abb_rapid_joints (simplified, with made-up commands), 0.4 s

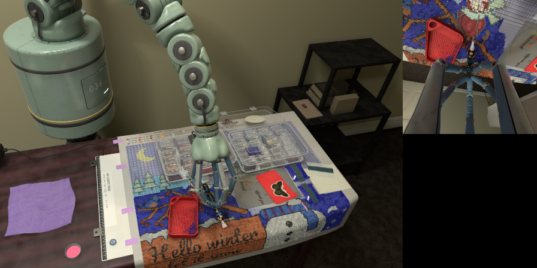R joints 1 24 8 17 -43 8 18, 664 -198 812, 32 -30 -90, 95 7 32, 14, tips 0 -21 191, 17 -6 190, 5 7 186, -6 8 187, -8 -3 187. Torso joints 176. Camera 833 -714 1544, -30 68 -67, 90 43 4
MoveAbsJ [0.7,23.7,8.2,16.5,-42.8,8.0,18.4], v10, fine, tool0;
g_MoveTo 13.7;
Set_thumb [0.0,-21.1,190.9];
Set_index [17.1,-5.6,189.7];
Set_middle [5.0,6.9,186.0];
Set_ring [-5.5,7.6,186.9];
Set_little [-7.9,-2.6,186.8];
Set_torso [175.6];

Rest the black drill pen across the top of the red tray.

MoveAbsJ [3.5,22.9,12.9,16.5,-14.2,7.8,-33.6], v50, fine, tool0;
g_MoveTo 0.0;
Set_thumb [0.0,-10.4,187.3];
Set_index [7.1,-5.6,186.7];
Set_middle [4.7,5.6,185.6];
Set_ring [-3.9,5.9,185.5];
Set_little [-6.5,-2.1,185.6];
